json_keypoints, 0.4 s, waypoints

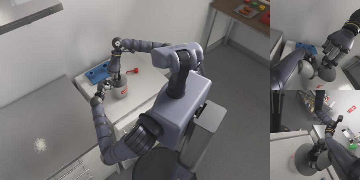R 519 -138 179, 0 2 -100, -37 93 2, 46, tips 15 16 125, 24 77 126, 7 77 125, -10 40 65, -22 39 59. L 529 -91 150, -19 -88 -44, -98 22 -1, 11, tips 20 -26 124, 18 -61 123, 6 -44 72, -10 -41 64, -21 -39 58. Base. Camera -149 509 1220, 39 -48 -79, -80 -60 -3
{"right": {"points": [518.2, -140.5, 298.7, 530.9, -168.6, 178.2, 506.6, -107.6, 179.3], "thumb": [15.0, 16.2, 124.5], "index": [24.0, 76.9, 125.7], "middle": [6.6, 76.8, 125.5], "ring": [-10.0, 40.4, 65.4], "little": [-21.6, 39.2, 58.9]}, "left": {"points": [551.7, 14.5, 202.9, 513.8, -87.3, 149.7, 544.5, -94.1, 150.1], "thumb": [19.5, -25.6, 124.0], "index": [17.6, -60.5, 123.1], "middle": [6.3, -43.6, 72.2], "ring": [-9.6, -40.6, 64.1], "little": [-21.3, -39.4, 57.9]}, "base": [0.0, 0.0, 0.000]}

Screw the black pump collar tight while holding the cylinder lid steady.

{"right": {"points": [520.9, -141.6, 297.9, 526.1, -161.1, 177.6, 515.1, -118.0, 178.3], "thumb": [16.8, 38.0, 119.7], "index": [22.4, 66.0, 123.7], "middle": [5.6, 67.4, 122.5], "ring": [-10.0, 40.3, 62.7], "little": [-20.7, 39.3, 56.2]}, "left": {"points": [552.8, 13.1, 194.2, 510.2, -86.8, 139.6, 549.1, -95.5, 139.6], "thumb": [14.7, -23.2, 124.1], "index": [14.8, -70.5, 125.1], "middle": [6.3, -43.8, 71.7], "ring": [-9.6, -40.7, 63.4], "little": [-20.5, -39.2, 57.2]}}
